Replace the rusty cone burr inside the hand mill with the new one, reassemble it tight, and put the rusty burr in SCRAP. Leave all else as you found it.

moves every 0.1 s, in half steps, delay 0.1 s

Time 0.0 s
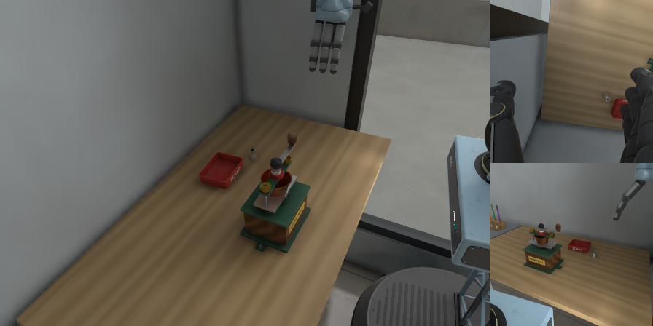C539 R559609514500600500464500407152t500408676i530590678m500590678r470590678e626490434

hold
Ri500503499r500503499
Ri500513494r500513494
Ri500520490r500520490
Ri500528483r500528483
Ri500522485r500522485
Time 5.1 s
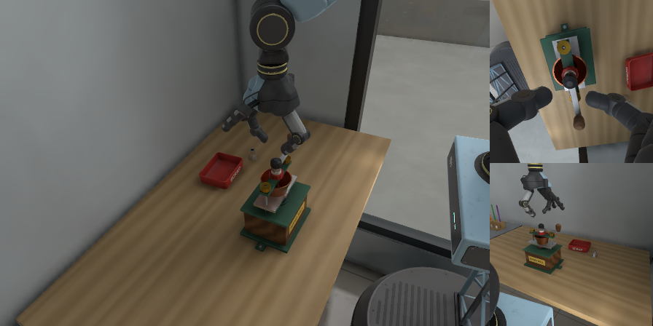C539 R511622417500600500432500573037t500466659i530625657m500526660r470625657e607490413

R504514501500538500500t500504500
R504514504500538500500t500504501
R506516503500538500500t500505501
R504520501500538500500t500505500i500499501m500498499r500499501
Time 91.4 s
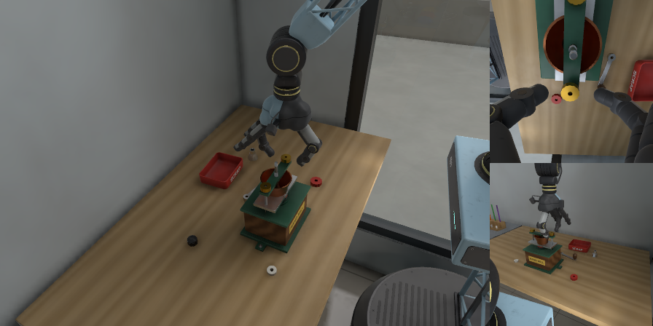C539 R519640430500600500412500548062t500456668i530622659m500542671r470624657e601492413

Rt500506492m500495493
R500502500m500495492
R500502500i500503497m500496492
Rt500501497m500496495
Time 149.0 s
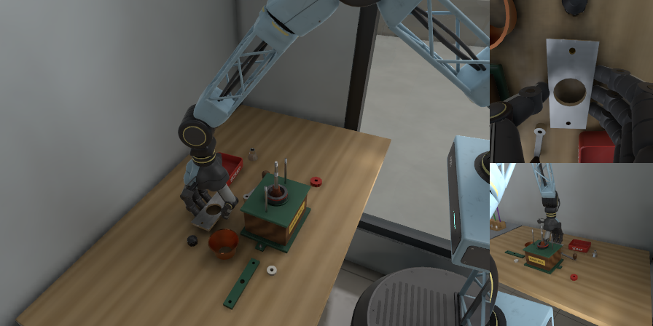C539 R467683426501600500413501548055t500459676i530536678m500536678r470536678e547530416

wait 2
R500500500t500509498i500495499m500495499r500494499
Rt500501500i500499500m500499500r500499500
Rt500499500i500501500m500501500r500501500
hold
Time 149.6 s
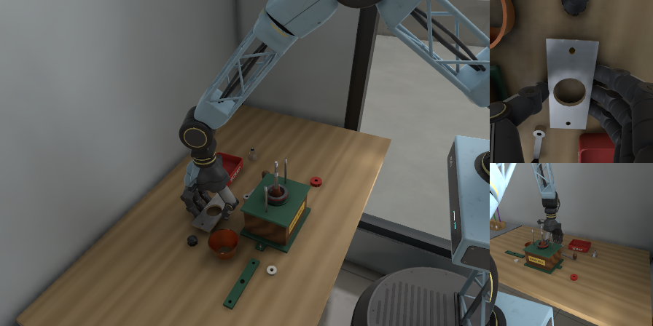C539 R467683426500600500413500548058t500456676i530538678m500538678r470538678e547530416

Rt500500499i500501500m500501500r500501500
Rt500499500i500501500m500502500r500502500
Rt500496500i500506500m500506500r500506500
R501496501t500492500i500509500m500509500r500509500
R501478501t500494500
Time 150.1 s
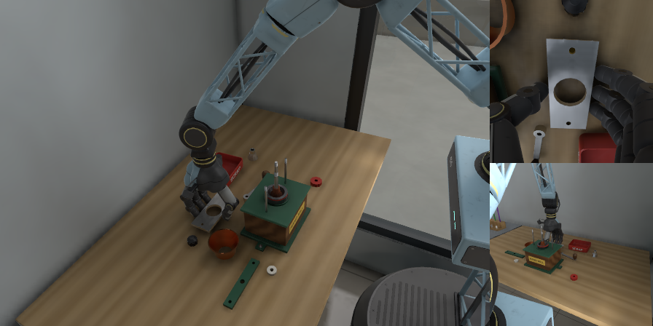C539 R467683427500600500413500548066t500453676i530542678m500543678r470543678e547530416

R501454501t500497500
R503428500
R506412497t500501500
R514400497
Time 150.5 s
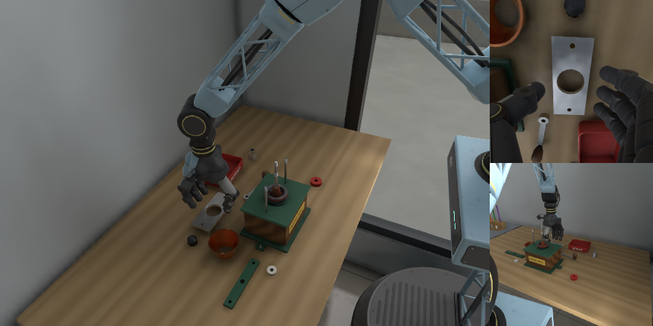C539 R468670427500600500413500548073t500450676i530547678m500547678r470547678e553523415

R521394496500500500500
R534394494
R542400491
R554408488
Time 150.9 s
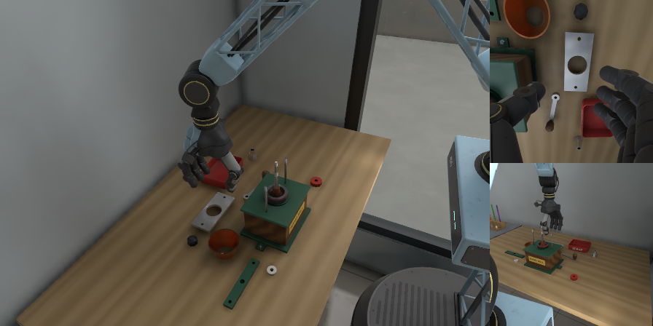C539 R474649425499600500413499549073t500451676i530547678m500547678r470547678e566511412

R563414487
R576422485
R583428483
R587438482
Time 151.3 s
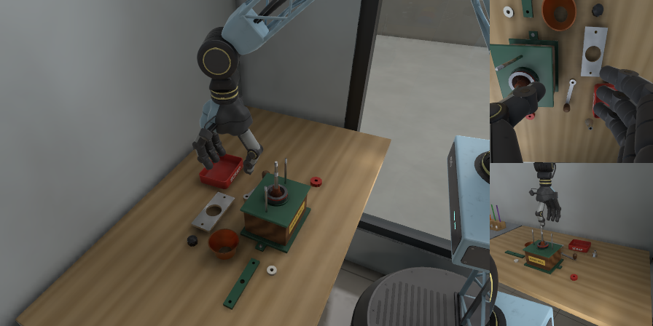C539 R488633422499600500413499549073t500451676i530547678m500547678r470547678e584499409

R592446481
R592456481
R586466483
R565490488500498497500
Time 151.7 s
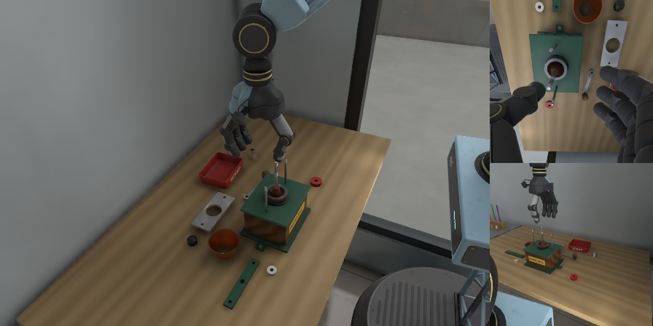C539 R508623418499600500413499548073t500451676i530547678m500547678r470547678e603491406

R541510492
R518516496
hold
hold
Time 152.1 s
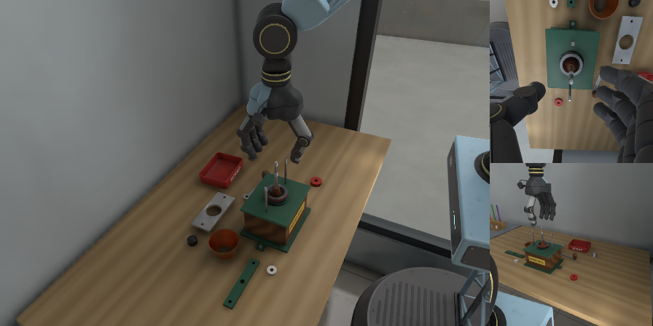C539 R512625417500600500412500548073t500451676i530547678m500547678r470547678e606490405

hold
hold
Rt500498501i500505501m500502501r500504501
Rt500487504i500518501m500513503r500518501
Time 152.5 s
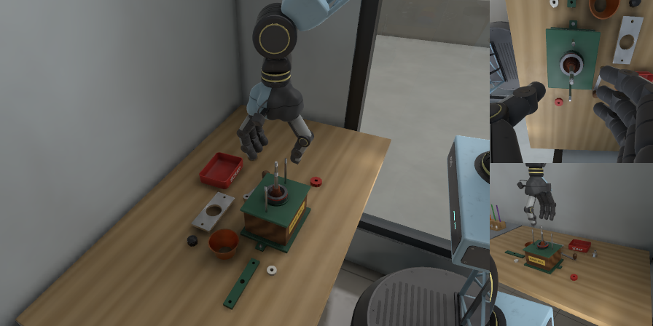C539 R512625417500600500412500548074t500450676i530548678m500547678r470548678e606490405

Rt500476505i500550495m500528503r500550495
Rt500466501i500563485m500537499r500563485
Rt500470498i500551483m500530497r500550483
Rr500530483
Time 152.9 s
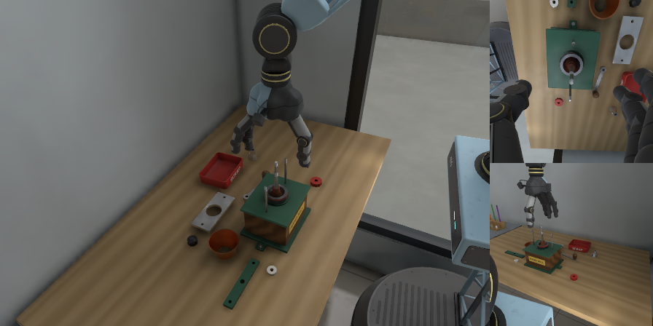C539 R512625417500600500412500548148t500415679i530615665m500587679r470613666e606490405

Rt500488496i500514490r500516489
Rt500494498i500508493
Ri500505495
Rt500502500m500497500
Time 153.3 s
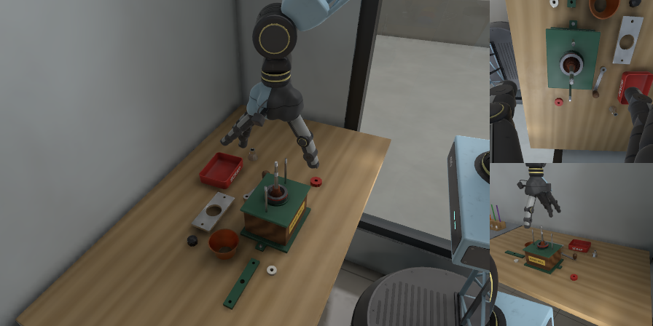C539 R512625417500600500412500548152t500408676i530622660m500590678r470624657e606490405

Rt500507500m500493500
R501510501t500510500m500491500
R503528500t500510499m500490499
R503552500t500509499m500490499
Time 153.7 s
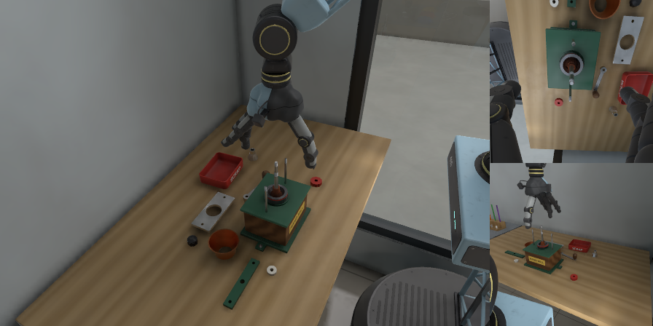C539 R512628417500600500412500548138t500418677i530620662m500579679r470624657e605490406

R503570500t500507499m500490499
R501580501t500507500m500490500
R500580500t500507500m500490500
R500580500t500507500m500489501
